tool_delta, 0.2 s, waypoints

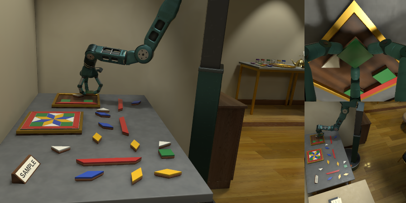R -323 383 1468, 1 100 0, 46 0 -89, 49, tips 0 -33 142, 28 16 142, -29 17 142. Base. Camera 419, 2 27 96, 100 -7 0

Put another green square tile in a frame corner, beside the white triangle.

R496500500500499500485t500504499i492496497m509495496 B500500500
